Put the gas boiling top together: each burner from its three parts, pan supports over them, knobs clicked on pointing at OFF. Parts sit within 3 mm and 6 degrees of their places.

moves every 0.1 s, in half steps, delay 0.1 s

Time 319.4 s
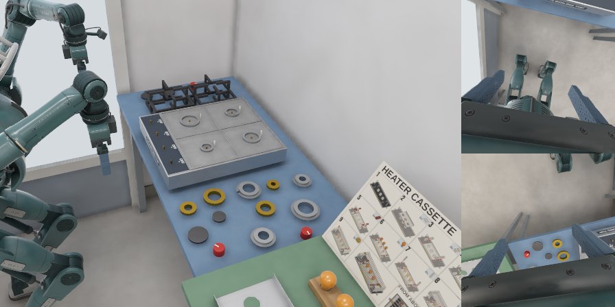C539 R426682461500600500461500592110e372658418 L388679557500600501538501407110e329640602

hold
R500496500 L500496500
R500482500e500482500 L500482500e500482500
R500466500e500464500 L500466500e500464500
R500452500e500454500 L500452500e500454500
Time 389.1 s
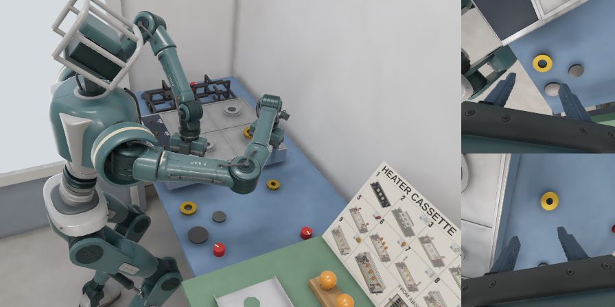C539 R543731529500600500581500442065e520691461 L477733504494598480596500472074e444633566

B508496468
B504498484
hold
hold
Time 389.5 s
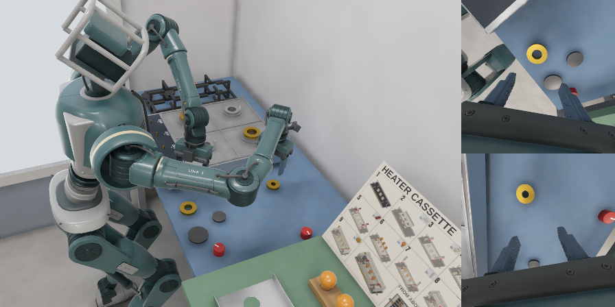C539 R548731517500600500576500436065e519691449 L480733498492598480593500464074e454633562

hold
hold
L498514499e510512503
L498532499e522526505
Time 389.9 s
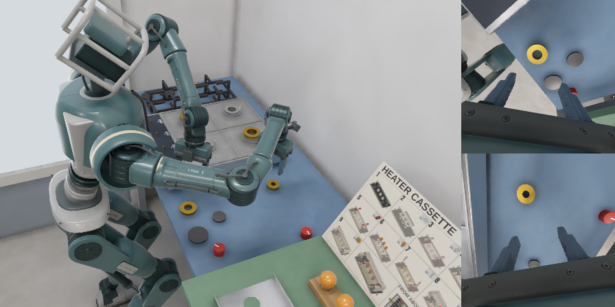C539 R548731518500600500577500436065e519691450 L480733498493598480593500464074e454633562

L494560498e534544503
L493582496e544562501
L491596495502498501500e545574499
L493592496e541576498
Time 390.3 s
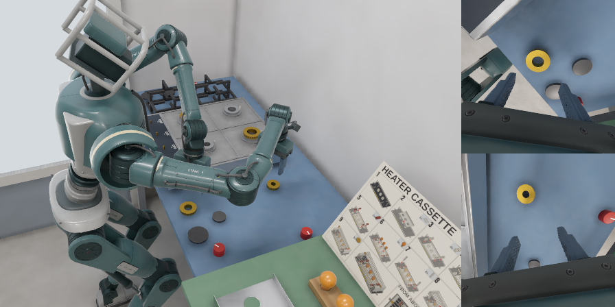C539 R548731518500600500577500436065e519691450 L479747498492598480593500464074e461642563

L494570498e530562502
L497546497e520544504
L498536499e516540509
L499534502e514538509
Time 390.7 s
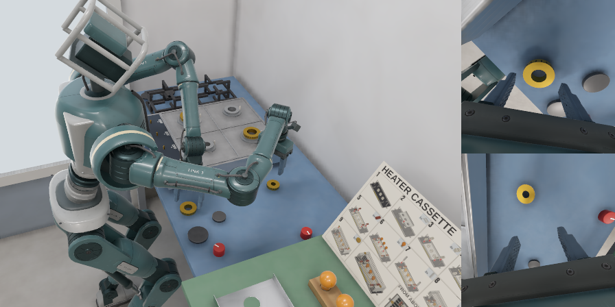C539 R548731518500600500577500436065e519691450 L478760497492598480594500465074e467655563

L500526503e511532509
L502516501501500498472e508522506
L500510500e505516507
Le503512505
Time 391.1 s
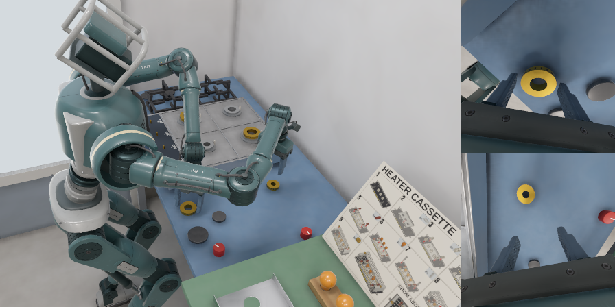C539 R548731518500600500577500436065e519691450 L477765497493598481594500465065e470662565

hold
hold
hold
R502508507501500498500 L500484500e500500516
R504518514504498498500 L500462500e500504531
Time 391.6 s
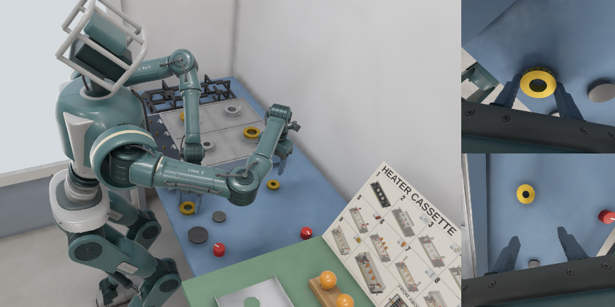C539 R548731518500600500577500436065e519691450 L477766497493598481594500465056e470663565

R511532525507496495500 L502434513e495496556
R516544534511494491500 L507412529e486476566
R518552541512494489500 L516412558
R516554543513494490500 L523428582
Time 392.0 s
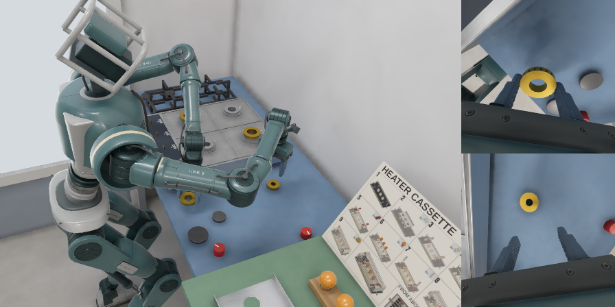C539 R550737522504600505578500438065e519694451 L478753500493598481594500465056e469661575

R518554541513494490500 L527444601
R516548540513496490500 L529454608
R511536530509496492500 L529464611
R507524519 L529470611
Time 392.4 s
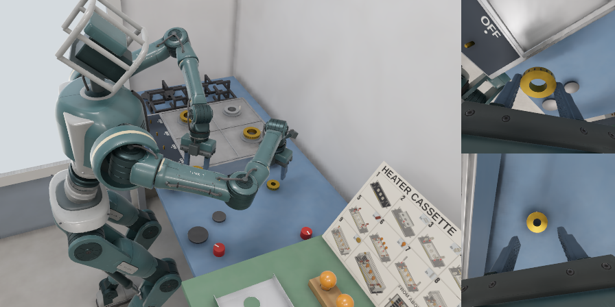C539 R554748531510598514581500441065e518700455 L484740520493598481594500465056e461656595

R504512508503498497500 L531474612e452498572
L532476614500500500500e450502568
L532478614e451506561
L531482615e455512553
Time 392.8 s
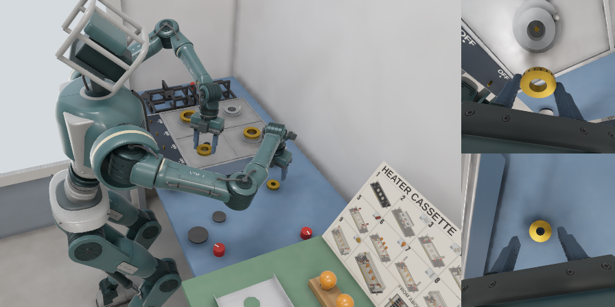C539 R555752534512598517582500442065e518701456 L491735543493598481594500465056e451656612

L533484616e458514546
L533486616e462512539
L534488615e469512531
L532490614e474514525
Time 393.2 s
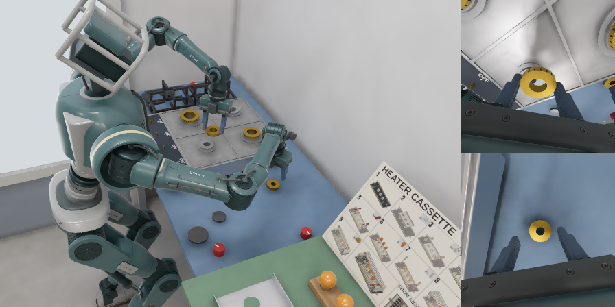C539 R555752534512598517582500442065e518701456 L498731568493598481594500465056e442659622

L531492615e482514519
L533494616
L535496616
L534500615
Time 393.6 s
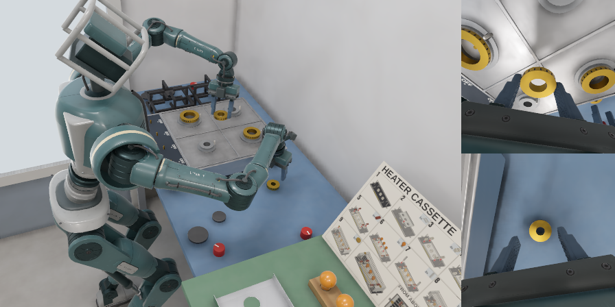C539 R555752534512598517582500442065e518701456 L505729593493598481594500465056e437662627

L532504611
L529508603
L522514576
L515516544
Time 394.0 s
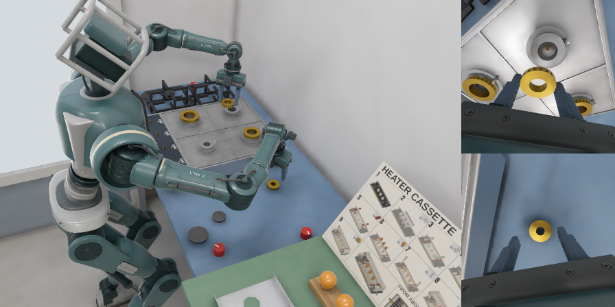C539 R555752534512598517582500442065e518701456 L511730616493598480594500465056e440668627

L509510518
L503502505
hold
hold
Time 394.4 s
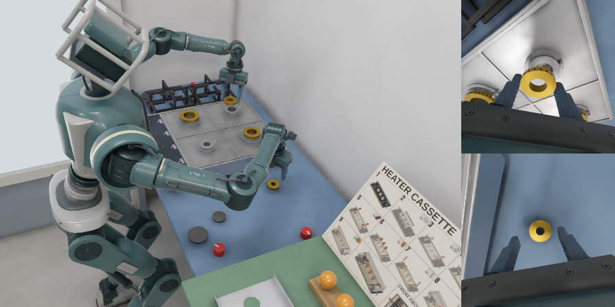C539 R555752534512598517582500442065e518701456 L513733622493598481594500465056e442670625

R503524500500502500500 L508506496504500498500
R504546498 L514512496508500496500
R503554497500502500500 L513516498511500496500
R503542500 L507514501511500496500
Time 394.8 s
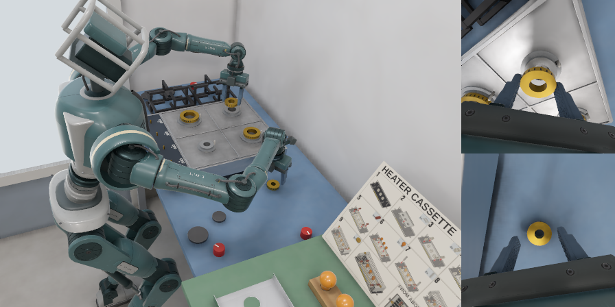C539 R555758533512598517581500441065e517703456 L515735622494599485594500465056e443671625

R500530500 L502514501511500496500
R500518500500500500471 L500516500511500496500
R498510499 L500514500508500496500e497490500
L500512500
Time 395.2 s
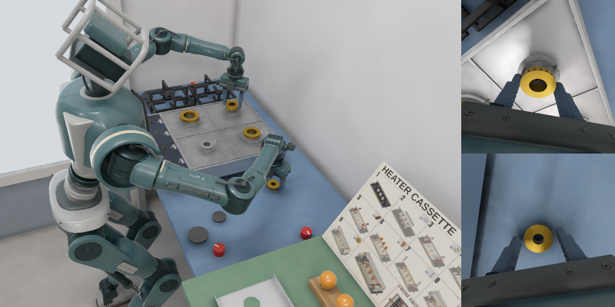C539 R555764534512598517581500441057e516706457 L516738622497600493594500465056e442670625

L498506496
L498504493499500502500
L500502494492500504500
L500504497485500506500
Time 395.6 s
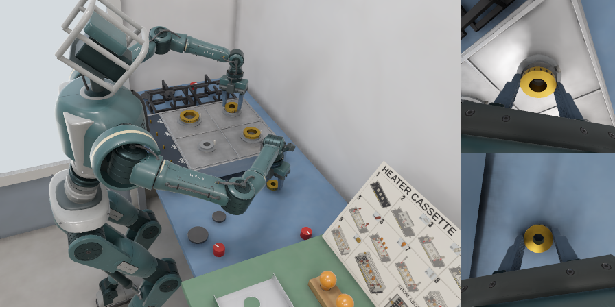C539 R555764533512598517581500441047e516706456 L515740621497600493594500465056e442670625

L502506501482500506500
L502508501486500504500
L500504503493500502500
hold
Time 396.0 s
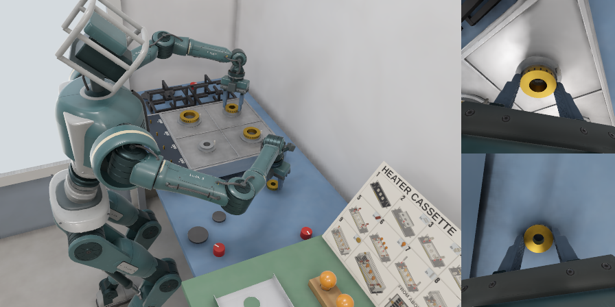C539 R555764533512598517581500441047e516706456 L516741621493598482594500465056e445673624

hold
hold
R500488500500498500500 L502502501500500500513
R499474502500492500500 L502500501
R492454506502478501500 L500498500
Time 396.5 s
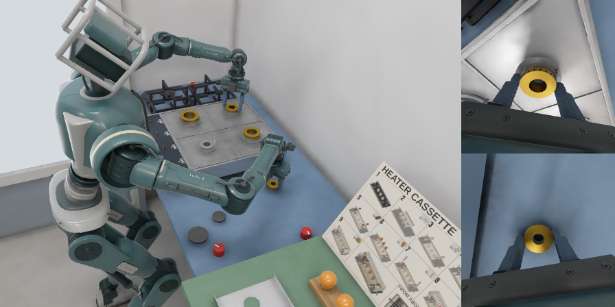C539 R555762533512598517581500442047e516706456 L516741622493598482594500465064e445674624

R482440509502464501500
R470434514500454500500 L500496500
R459440518500452500500 L500492500
R451446524500452500500 L499480502
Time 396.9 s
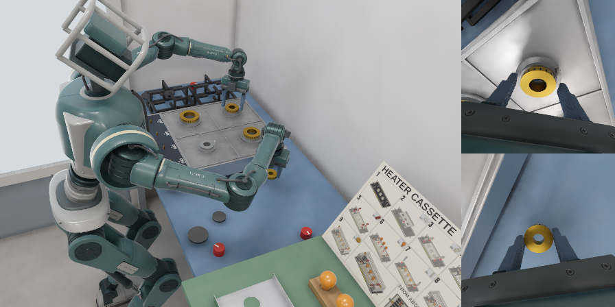C539 R551751536507598520594500466047e518702455 L516741622493598482594500465069e445674624

R445452524500452500500 L493466505500498500525
R440456528500452500500 L471452525503496500500
R438460526500452500500 L443446549504494498500
R437462528500452500500 L422454568504494498500
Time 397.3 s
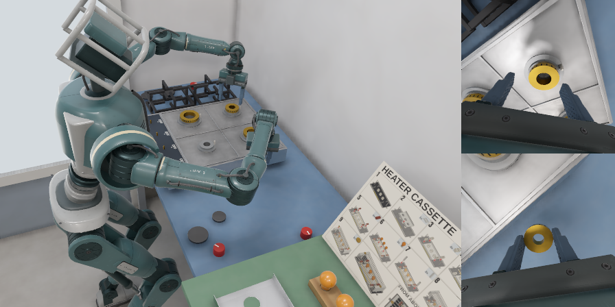C539 R539741541500598521600500501047e518698457 L512733625494598483594500467082e442670626

R434468528500452503500 L414470574504494498500
R433470530500452503500 L410482579506492500500
R434474528500452500500 L410488579506492500500e410492532
R431476529500452500500 L407494579506494500500e413496526
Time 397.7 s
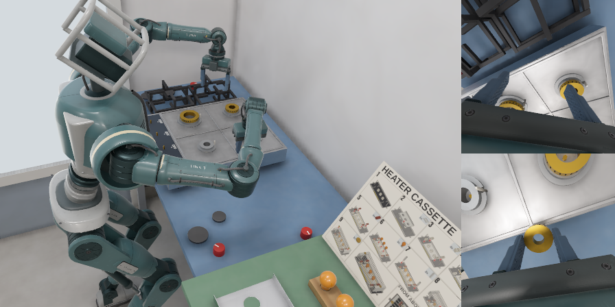C539 R525734547492598520593500536047e519695462 L494726641496599487596500472094e423666635

R431480529500452500500 L409500580506494500500e417506521
R431482529500452500500 L409508580504492498500e419514518
R431484529502452501500 L410512579506492500500
R430486530502452501500 L410516579506492500500
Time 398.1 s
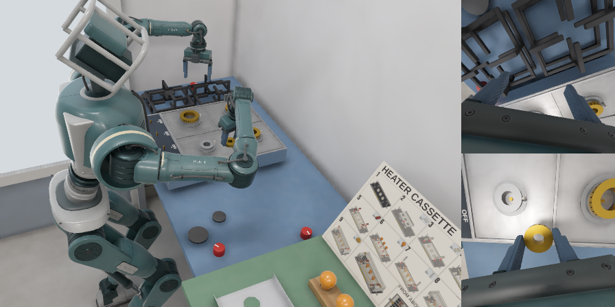C539 R510730553486598516575500566047e519694470 L474727659498600490597499477094e405667640

R430490530500452500500 L410520579506494500500
R434498528500454500500 L410530579506494500500
R440504525500458500500 L414538577506492500500
R457510516502468501500 L417548574506492500500
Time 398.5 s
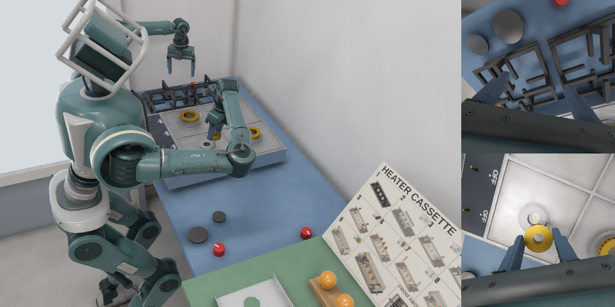C539 R496729559482598510548500587047e517693480 L456732675499600494598499482094e391673642

R474514509502480501500 L424558569507492501500
R489510504500490500500 L435574558507492501500
L451582545506494500500
L470570527506496500500
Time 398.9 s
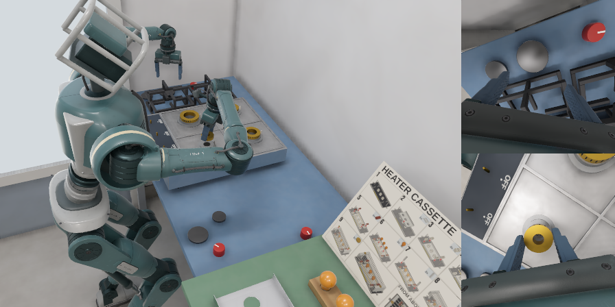C539 R491731561481598508536500593047e515694484 L441745689500600498599500487094e384678642

L488546511504496498500
L497522503
hold
hold
